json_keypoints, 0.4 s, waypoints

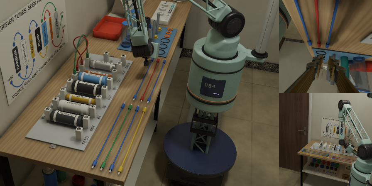R 13 -371 76, -87 -1 -50, 1 -100 0, 24. Base. Camera 1765 -29 1075, -79 -18 -59, -26 96 5
{"arm": {"points": [117.5, -370.1, 136.2, 13.2, -349.5, 76.3, 13.6, -393.0, 76.4]}, "base": [0.0, 0.0, 0.000]}

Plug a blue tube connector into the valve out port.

{"arm": {"points": [119.1, -371.1, 86.3, 15.3, -349.9, 26.0, 15.5, -393.4, 26.0]}, "base": [0.1, 0.0, 0.000]}
